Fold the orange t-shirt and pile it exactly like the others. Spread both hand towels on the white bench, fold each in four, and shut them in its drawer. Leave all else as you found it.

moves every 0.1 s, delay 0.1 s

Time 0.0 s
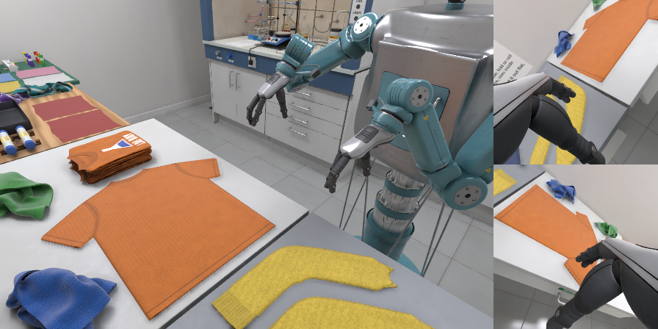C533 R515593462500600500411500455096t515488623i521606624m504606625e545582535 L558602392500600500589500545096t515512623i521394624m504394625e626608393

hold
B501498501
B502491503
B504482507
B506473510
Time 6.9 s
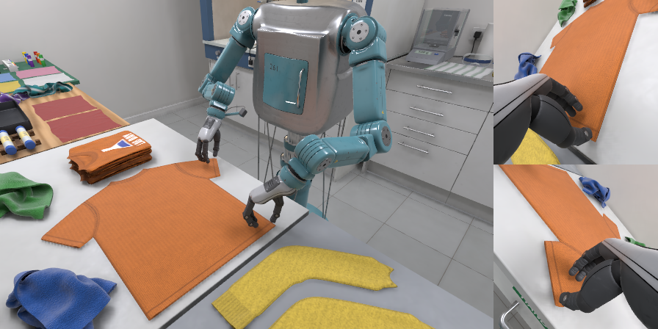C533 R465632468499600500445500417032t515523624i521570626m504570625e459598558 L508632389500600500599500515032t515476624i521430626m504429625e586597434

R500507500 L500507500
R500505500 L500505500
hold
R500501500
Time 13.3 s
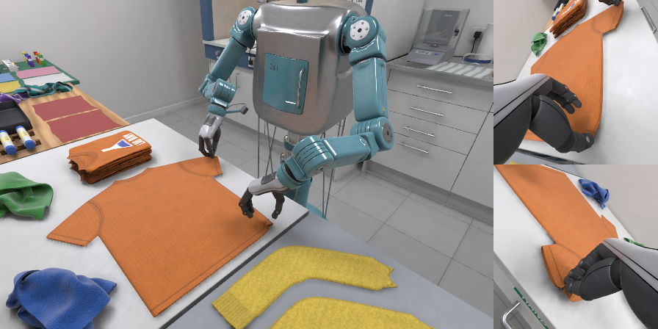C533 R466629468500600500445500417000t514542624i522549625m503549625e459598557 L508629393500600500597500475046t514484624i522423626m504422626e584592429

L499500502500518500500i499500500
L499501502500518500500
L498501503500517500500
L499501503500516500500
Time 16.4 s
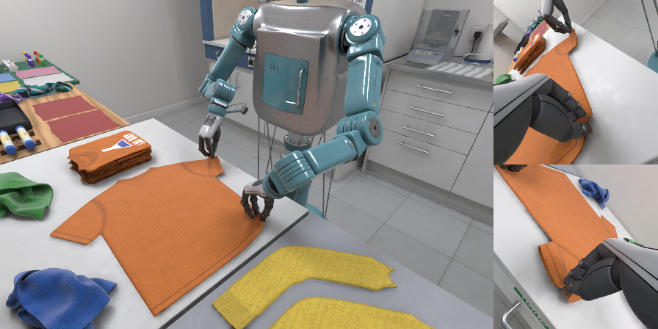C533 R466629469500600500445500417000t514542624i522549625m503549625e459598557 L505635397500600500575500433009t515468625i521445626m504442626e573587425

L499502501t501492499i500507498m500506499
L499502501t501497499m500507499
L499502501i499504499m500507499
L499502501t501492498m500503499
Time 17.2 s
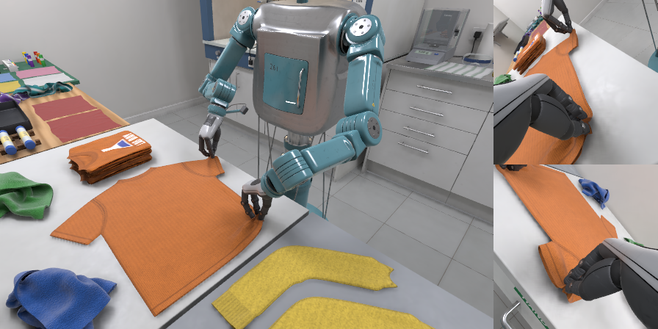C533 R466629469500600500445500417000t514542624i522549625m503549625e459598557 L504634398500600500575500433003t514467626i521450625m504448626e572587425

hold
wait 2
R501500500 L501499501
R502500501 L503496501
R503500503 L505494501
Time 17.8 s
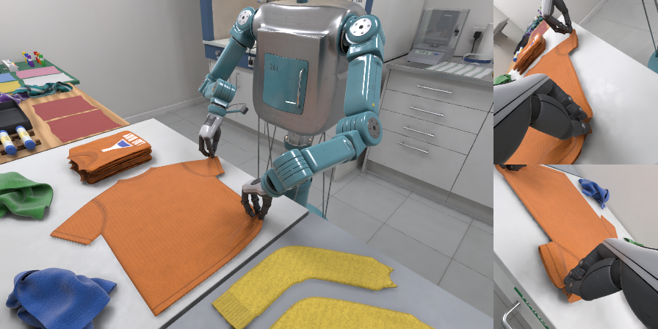C533 R466629469500600500445500417000t514542624i522549625m503549625e459598557 L504634398500600500575500433003t514467626i521450625m505448626e572587425

R504500504 L506493501
R505500505 L507494503
R506500506 L509495504
R507501508 L511496506
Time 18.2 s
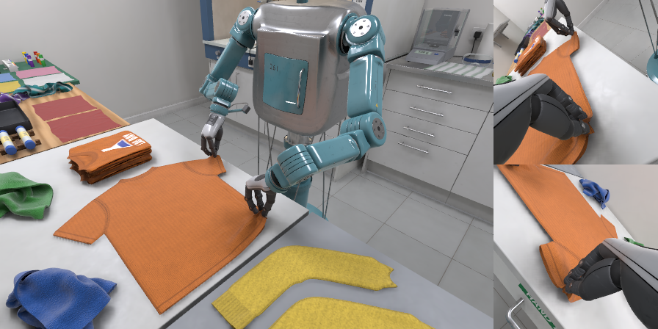C533 R468629470500600500445500417000t514542624i522549625m503549625e460599558 L507631399500600500575500434003t514467626i521450625m505448626e575587425

R509501509 L512497507
R510501509 L512497508
R510500509 L513498509
R510500509e500501506 L512499509
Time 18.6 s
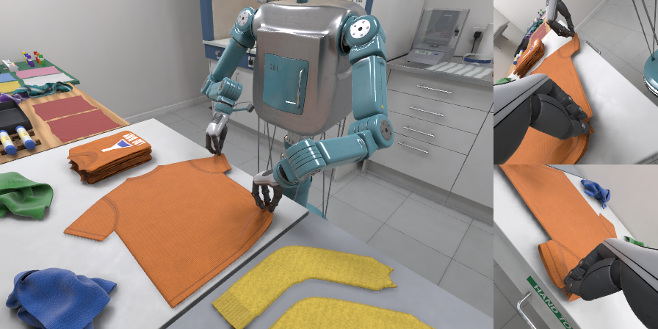C533 R472630474499600500445500417000t514542624i522549625m503549625e461600561 L512630402500600500575500433003t514467626i521450625m505448626e581589426

R509501509 L511499509
R507501508 L509499507
R506501506 L507500506e506505505
R504500503 L504501504
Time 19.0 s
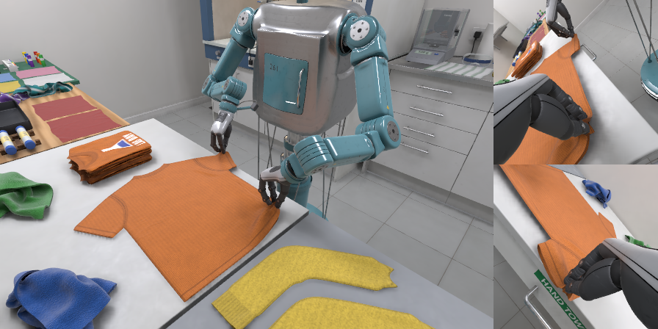C533 R476630477499600500445500417000t514542624i522549625m503549625e462600563 L516630405500600500575500434003t514467626i521450625m505448626e587591428

hold
hold
R500500500 L500500500
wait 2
R505500510 L505500509
R510500520 L510500519
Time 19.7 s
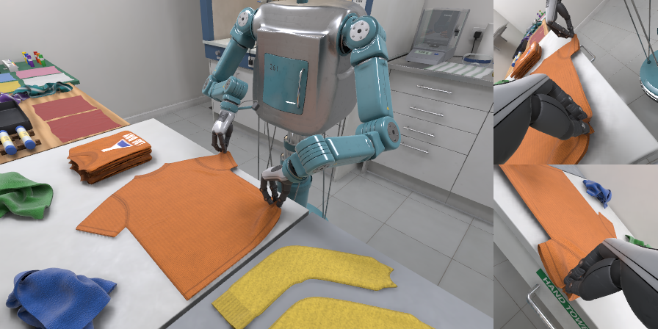C533 R476630478500600500445500417000t514542624i522549625m503549625e462601564 L517630406500600500575500433003t514467626i521450625m505448626e588592429

R512500523 L512500523
R511500521 L510500521
R508501517 L508500517
R507501514 L507500514
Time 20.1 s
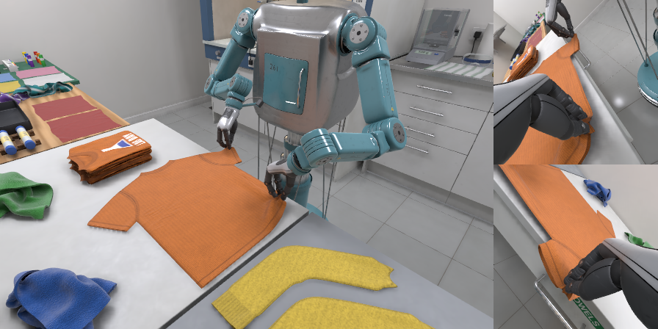C533 R481630486499600500445500417000t514542624i522549625m503549625e463602570 L521630414500600500575500433003t514467626i521450625m505448626e595595433

R504500510 L505500510
R503499506 L503500506
R500496502501501499500 L501498502501500499500
R498491499502501499500 L499496500
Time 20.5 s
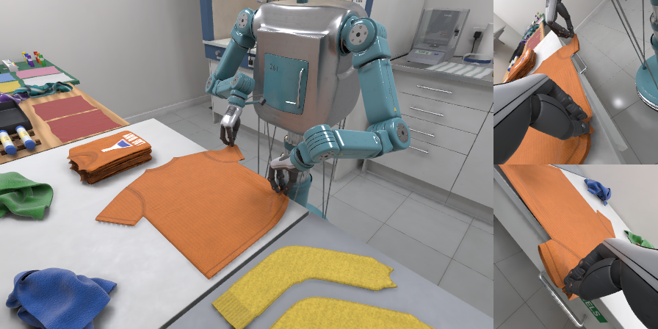C533 R483630491500600500445500417000t514542624i522549625m503549625e464602574 L523630419500600500575500434003t514467626i521450625m505448626e598596435

R496485496502501499500 L498494498502499499500
R494480494502501499500e493496483 L497492497502499498500
R493477493502501498500e491495480 L497490496
R492477492502501498500 L496490496501499499500
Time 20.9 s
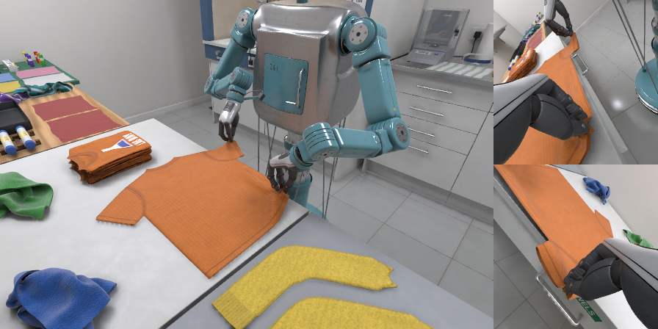C533 R481624490501600503443503418000t514542624i522549625m503549625e463601570 L523627418502600502575500434003t514467626i521450625m505448626e597595433

R491480491502501499500 L496491496501499499500
R490482490502501499500 L495493496502499499500
R489485490502501499500 L494494495
R488486489502501499500 L494494495501500499500
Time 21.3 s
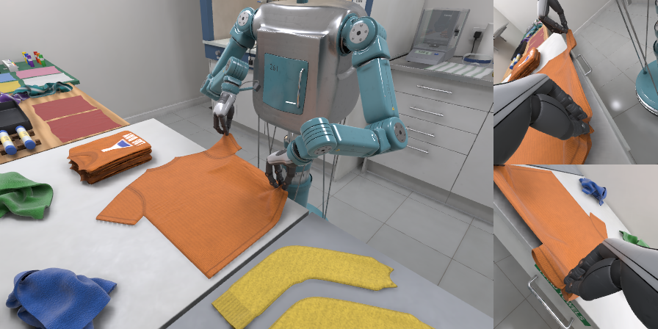C533 R478616486503600505443506418000t514542624i522549625m503549625e460599561 L521624417503600503576500435003t514467626i521450625m505448626e594594431

R486487487502501499500 L494494494501500499500
R485488485501501499500 L494495493501499499500
R484490484501501499500 L493496492501499499500
R484491484502501499500 L492496492501499499500
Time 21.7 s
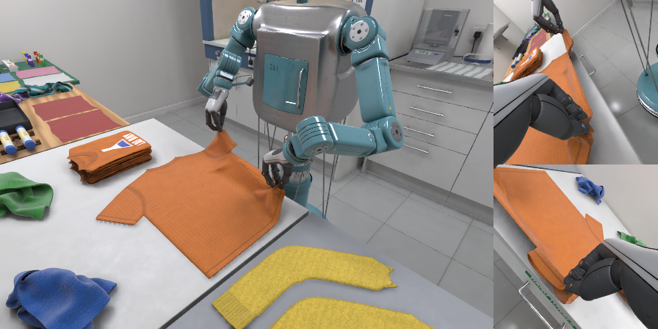C533 R472610481505600508441509420000t514542624i522549625m503549625e458597554 L518621414505600506576500436003t514467626i521450625m505448626e590592429

R483494484502501499500 L492497493501500499500
R483497484501501499500 L492499493501500499500
R483499485501501499500 L492500493501499499500
R485500486501501499500 L493500493501499499500
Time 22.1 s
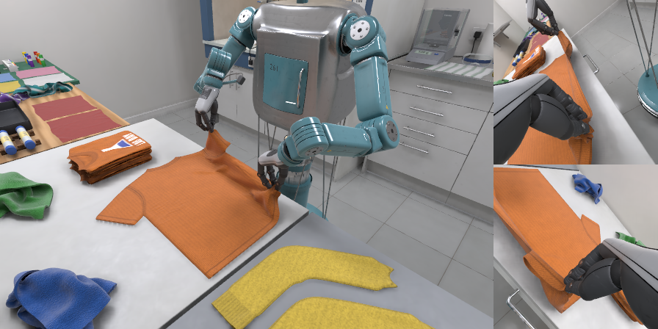C533 R465607474507599510440513421000t514542624i522549625m503549625e456593548 L515620411506600508577500436003t514467626i521450625m505448626e585590427

R490500490 L495500495
L498500498
hold
hold
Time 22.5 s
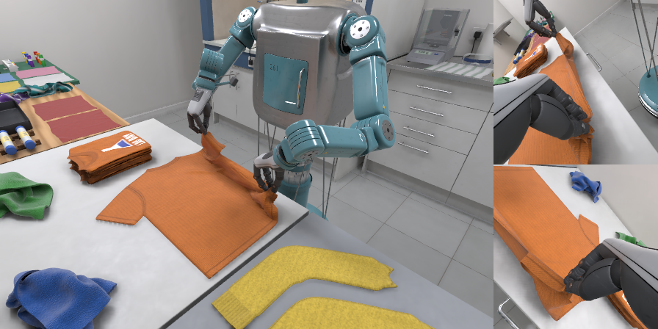C533 R461607470508599511440514421000t514542624i522549625m503549625e455592546 L513620409507599509577500437003t514467626i521450625m505448626e582589426

hold
hold
R493500493501500499500 L497500497501500499500
R486500487502501499500 L494500494
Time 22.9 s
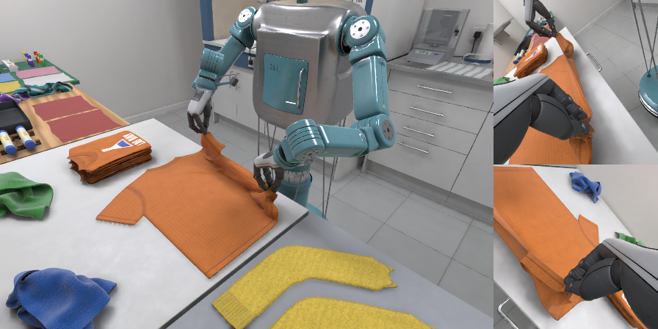C533 R461607470508599511440514421000t514542624i522549625m503549625e455592546 L513620409507599509577500437003t514467626i521450625m505448626e582589426

R482500483502501499500 L491500492501499499500
R483501483501501499500 L492500492501499499500
R484500484501501499500 L493500492
R484500485501501499500 L493501492501500499500
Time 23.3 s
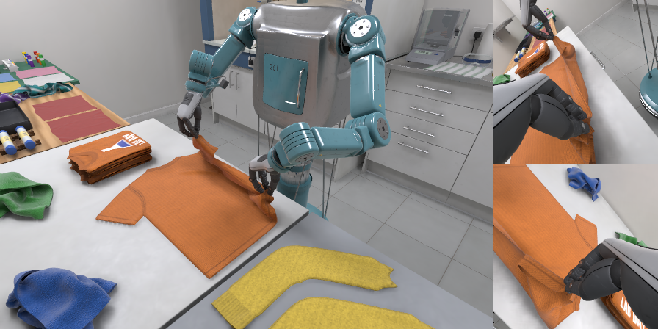C533 R454607463510599514439517423000t514542624i522549625m503549625e454589541 L510620406509599510578500437003t514467626i521450625m505448626e578587424

R484502485501501499500 L492501493501499499500
R484503485501501499500e496489490 L492501493501499499500
R485505485501501499500e493486491 L493502493
R485507485501501499500e492485492 L493503493501500499500
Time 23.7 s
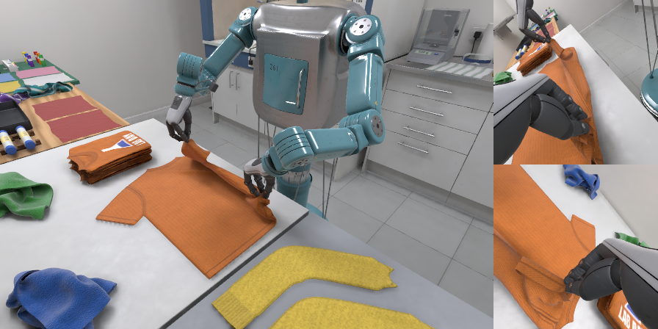C533 R448608458512598516439520424000t514542624i522550625m503549625e453585536 L507620404510599512578500438003t514467626i521450625m505448626e573585423

R485509486501501499500e495489492 L493504493501499499500
R485510487501501499500 L493505494501499499500
R487512488501501499500 L494505494
R488512489501500499500 L494505494501500500500
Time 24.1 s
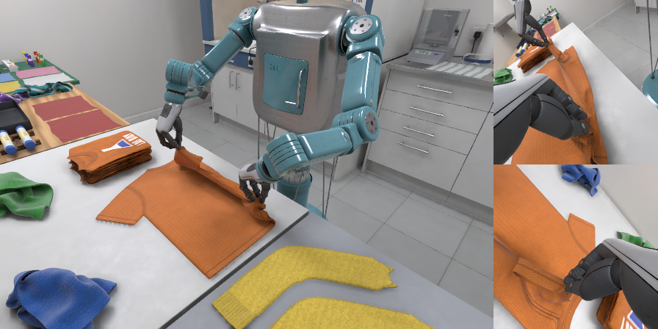C533 R441612451514597518438523425000t514542624i522550625m503549625e451580532 L504622401511598514579500438003t514467626i521450625m505448626e568582422

R490512490501500499500 L495505495501499499500
R491512491501501499500 L496505496501499499500
R492513492501501499500 L496505496501500499500
R493514493501501499500 L496506497501500499500
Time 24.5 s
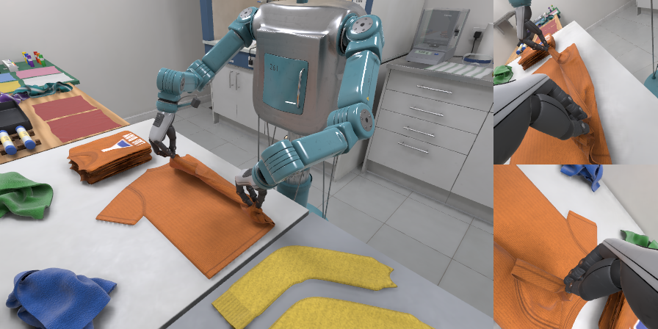C533 R437617447517597519438525426000t514542624i522550625m503549625e452578528 L502625399512598516579500439003t514467626i521450625m505448626e564580422

R493515494502501499500 L496506497501499499500
R494516494 L498507497501499499500
R495516494501501499500 L498507497501499499500
R495517495501501499500 L497508497
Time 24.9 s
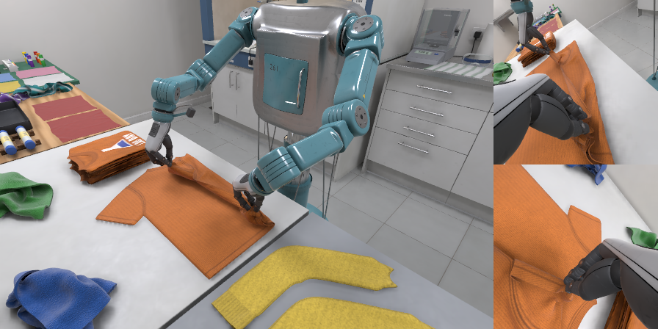C533 R434624445518596521437528427000t514542624i522550625m503549625e454576524 L501627397514598517580500440003t514467626i521450625m505448626e561577421

R495518496501501499500 L497508498501500499500
R496518497501501499500 L498507498501500499500
R498511498 L499505499
hold
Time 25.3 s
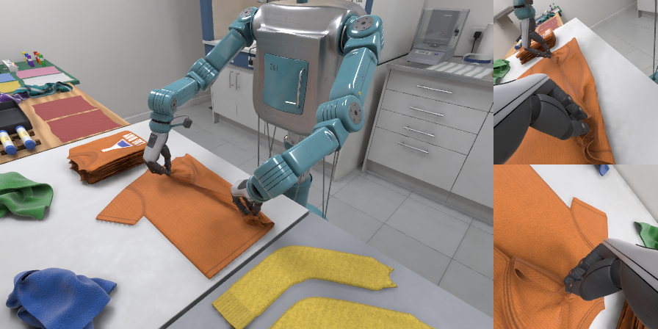C533 R432631443521595523437531429000t514542624i522550625m503549625e457575520 L500630397515597519580500440003t514467626i521450625m505448626e557575421

hold
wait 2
L501500500501499500500
hold
L501498500501500500500
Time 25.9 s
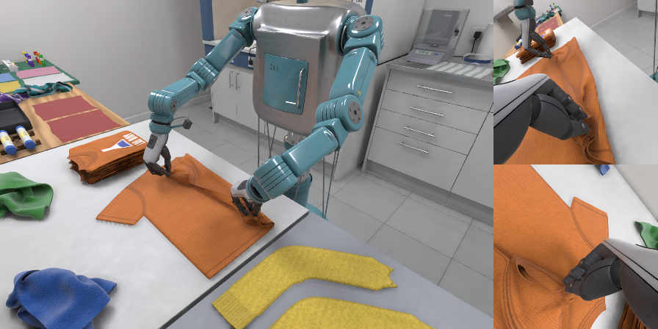C533 R432631443520595523437531429000t514542624i522550625m503549625e457575520 L500630397515597519580500440003t514467626i521450625m505448626e556574421

L501494500501500499500
L502491501502500498500
L504488501503500498500
L506488502504500498500
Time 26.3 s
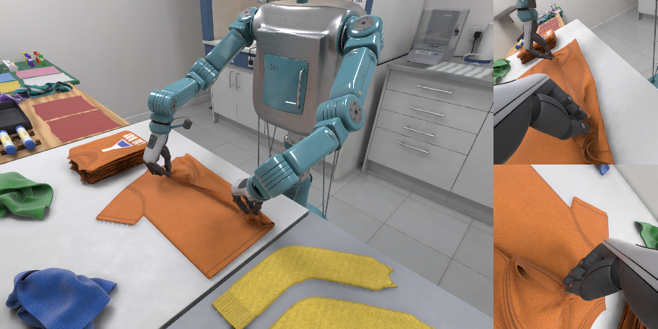C533 R432631443520595523437531429000t514542624i522550625m503549625e457575520 L500628397516596521580500441003t514467626i521450625m505448626e556574421

L507489503504500497500
L509492505505500496500
L510496506507500495500
L510499506507500495500
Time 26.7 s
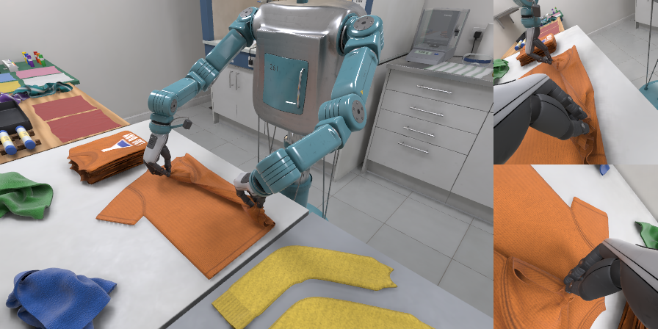C533 R432631443520595523437531429000t514542624i522550625m503549625e457575520 L503624398520594527580500441003t514467626i521450625m505448626e558573420

L510500507506500495500
L510501506505500496500
L508501505505500497500
L506500504504501497500
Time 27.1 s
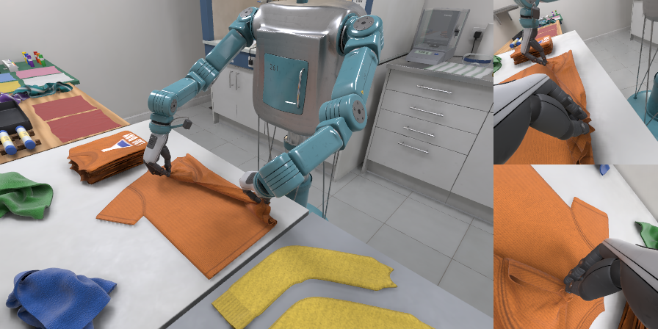C533 R432631443520595523437531429000t514542624i522550625m503549625e457575520 L508624401526590535581500441003t514467626i521450625m505448626e558573420

hold
hold
hold
hold
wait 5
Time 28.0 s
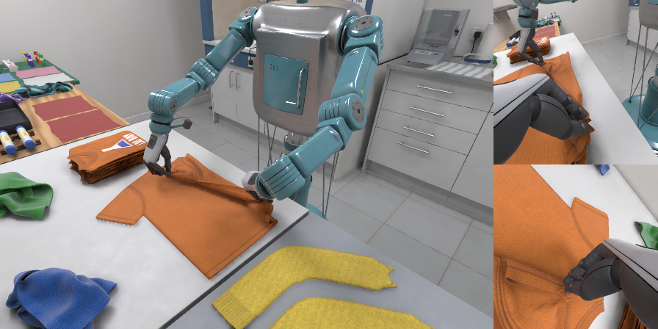C533 R432631443520595523437531429000t514542624i522549625m503549625e457575520 L509623403529588538580500440003t514467626i521450625m505448626e557573420

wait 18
L502498501
L504496502499500501500
L505493502
L506490503499499501500
L507489504499499501500e519508498
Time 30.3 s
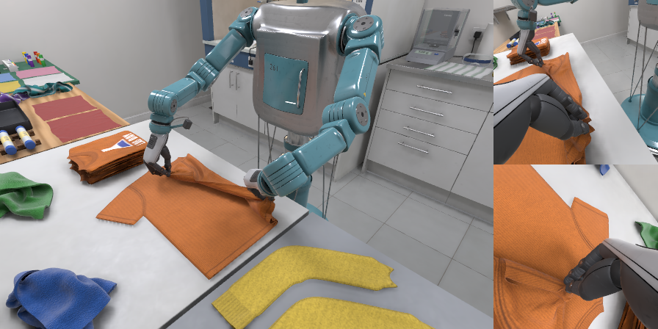C533 R432631443520595523437531429000t514542624i522549625m503549625e457575520 L510622403528589537580500440003t514467626i521450625m505448626e561576420

L508490504499500501500e519505497
L507492503e515502497
L505494503e511501498
L503496502500500500500e506500499
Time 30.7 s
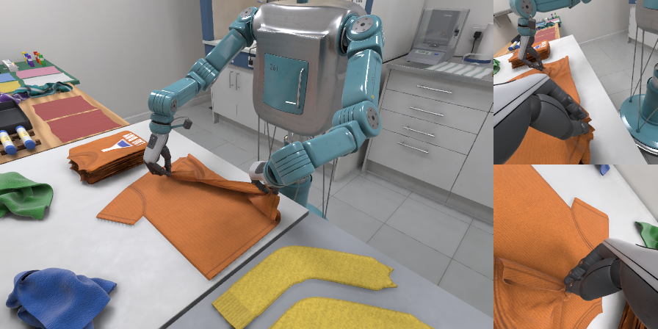C533 R432631443521595523437531429000t514542624i522549625m503549625e457575520 L513618405526590536580500440003t514467626i521450626m505448626e568578419

hold
hold
hold
L500501499
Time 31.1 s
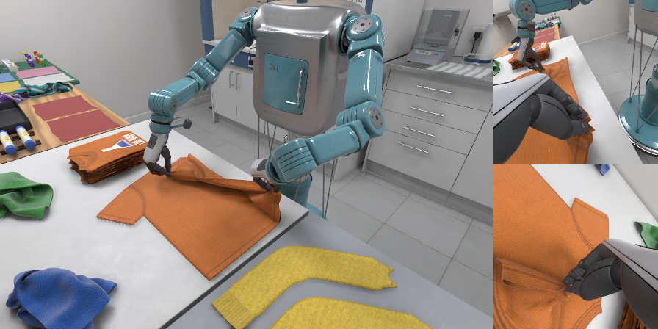C533 R432631443520595523437531429000t514542624i522549625m503549625e457575520 L514617405526590536580500441003t514467625i521450626m505447626e569578419

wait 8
L500503499
L499507499
L498510498e499497498
L497511497e498495497
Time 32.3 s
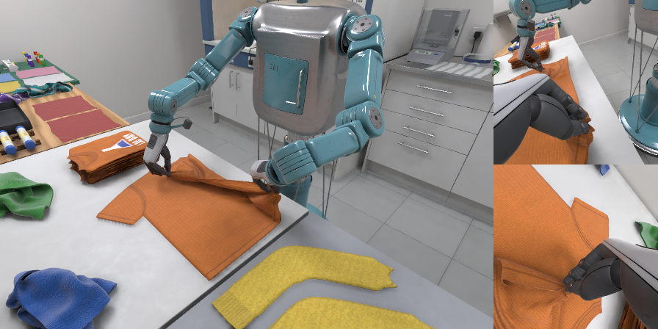C533 R432631443520595523437531429000t514543624i522549625m503549625e457575520 L514618405526590536580500441003t514467625i521450626m505447626e569578419

L496511495
L494510495
L492508494
L492507493
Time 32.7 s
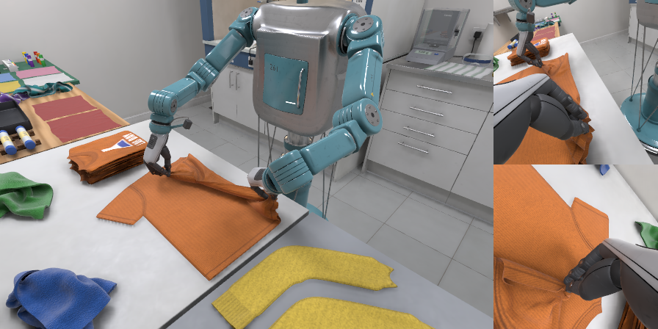C533 R432631443520595523437531429000t514543624i522549625m503549625e457575520 L512622403526590536580500441003t514467625i521450626m505448626e566576418

L493505493
L494503495
hold
hold
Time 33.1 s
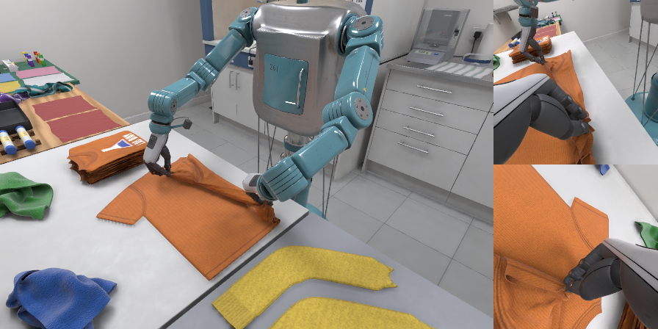C533 R432631443520595523437531429000t514543624i522549625m503549625e457575520 L509625401526590536580500441003t514467625i521450626m505448626e559572418

Rt507536480 L500500499
hold
hold
hold
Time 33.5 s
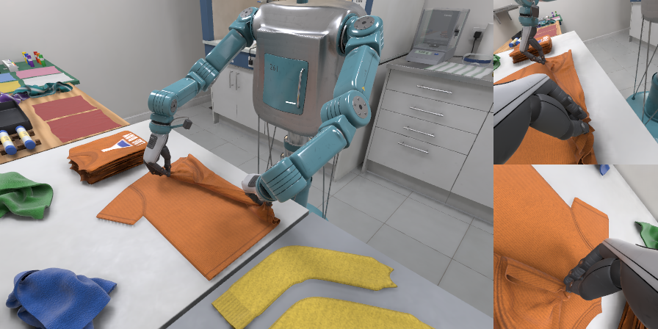C533 R432631443520595523437531429000t514543624i522549625m502549625e457575520 L509625401526590536580500440003t514467625i521450626m505448626e558571418

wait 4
R500501500499500502500t506533482i496475487m503490494
R500501500497500504500t504516492i498491495m501501498
R501500500495500504500t502489500i499513500m501514500
R501500500495500504500t502476502i501524501m498523500
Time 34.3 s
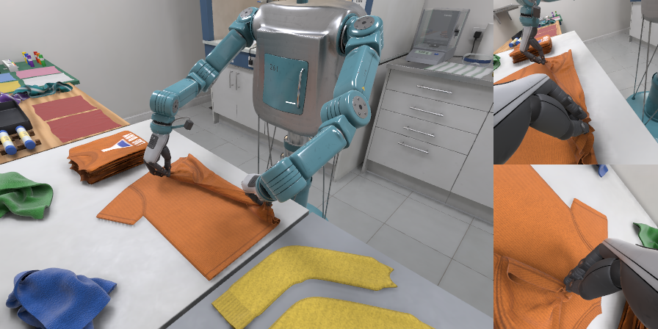C533 R432631443518596521436527428000t514544623i522549625m506551626e457576521 L509625401526590536580500440003t514467625i521450626m505448626e558571418

R500500500495500504500t503470502i500523500
R501501499495500504500t500482501i500516500m500513500
R500500499495500505500t500494500
R501500499494500505500i500502500
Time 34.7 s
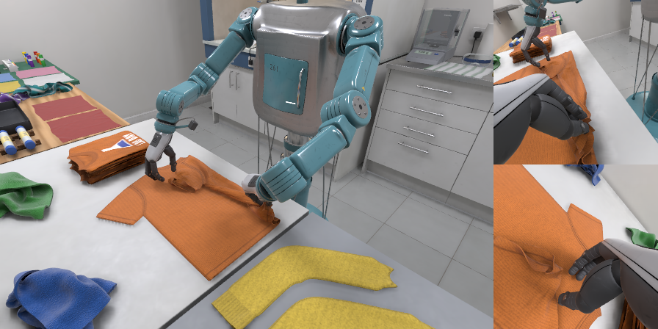C533 R432631442512598514435518426039t515519625i522573625m504573626e456580526 L509625401526590536580500440003t514467625i521450626m505448626e558571418

R500500499494500505500
R500500499494500505500
R499499498493500506500
R499500497493500506500
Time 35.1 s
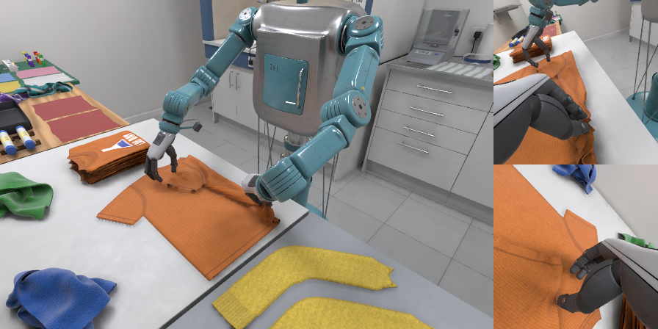C533 R432631442504600505434507425040t515519625i521575625m504575625e456584530 L509625401526590536580500440003t514467625i521450626m505448626e558571418

R498500497493500506500
R498500496493500506500
R497499495493500506500e499503507
R496499495493500506500
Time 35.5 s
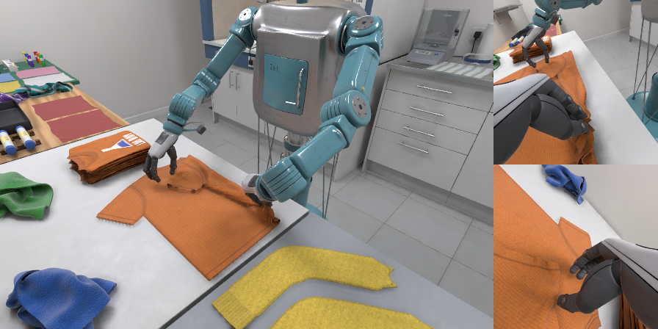C533 R431631440495600495434493425040t515519625i522575625m504575625e457587534 L509625401526590536580500440003t514467625i521450626m505448626e558571418

R495499494495500505500
R495500493497500503500
R493500490498500502500
R491500488498500501500
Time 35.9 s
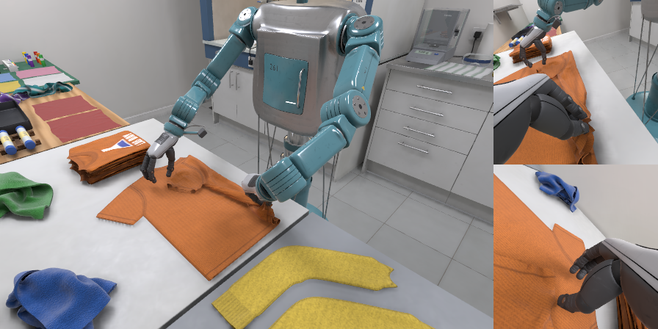C533 R429631437488599488435483426040t515519625i522575625m504575625e457588534 L509625401526590536580500440003t514467625i521450626m505448626e558571418

R490500488
R490500488499500501500
R491500489
R492499490499500501500
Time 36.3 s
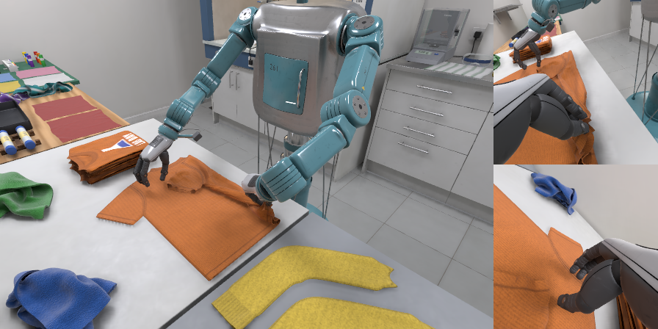C533 R424631432487598486435481427040t515519625i522575625m504575625e458585529 L509625401526590536580500440003t514467625i521450626m505448626e558571418

R493499492
R494499494
R495497495
R496495496
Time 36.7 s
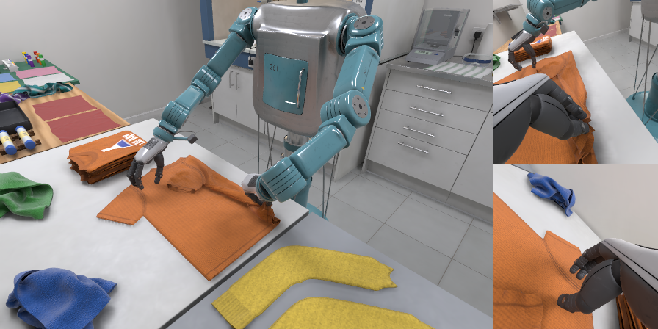C533 R422630429486598485435480427040t515519625i522575625m504575625e458582525 L509625401526590536580500440003t514467625i521450626m505448626e558571418

R497491497
R497490498
R498489498
R499489498
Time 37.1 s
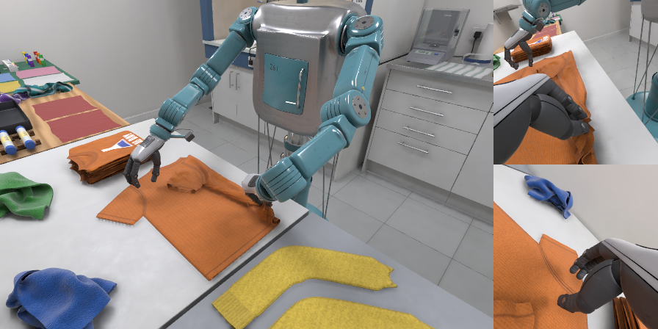C533 R420627427486598485435480427040t515519625i522575625m504575625e458580524 L509625401526590536580500440003t514467625i521450626m505448626e558571418

R499493499
hold
hold
hold
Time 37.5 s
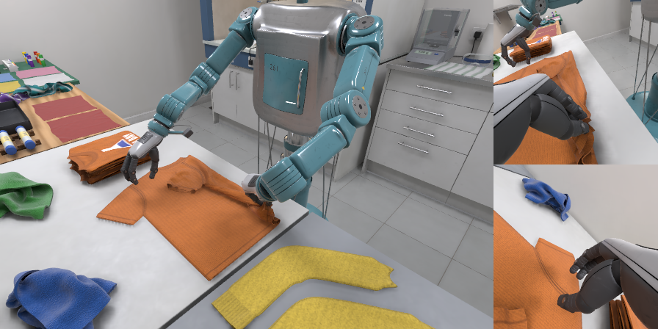C533 R419624427486598485435480427040t515519625i522575625m504575625e457579523 L509625401526590536580500440003t514467625i521450626m505448626e558571418

L497500497498499501500
L495499494496498502500
L494499492496498503500
L494499492496498503500
L495499495
